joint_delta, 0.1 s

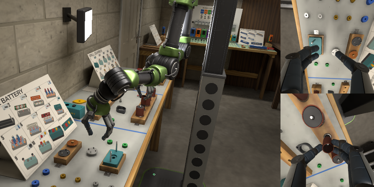R joints -74 -5 99 -39 -98 -88, 242 90 116, -1 0 -100, -92 40 1, 20, tips 0 -19 145, 12 19 146, -12 18 147. L joints 70 7 91 38 -85 110, 301 621 150, 0 -1 -100, 100 -3 0, 43, tips 0 30 145, 12 -29 146, -12 -29 147. Torso joints 836. Base. Camera -19 1394 648, 20 -91 -36, -97 -24 8

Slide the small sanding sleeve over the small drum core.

R501503449503538530485t500513495i500489497m500490497 L500500500500500500501i500500500m500501500 B500500500
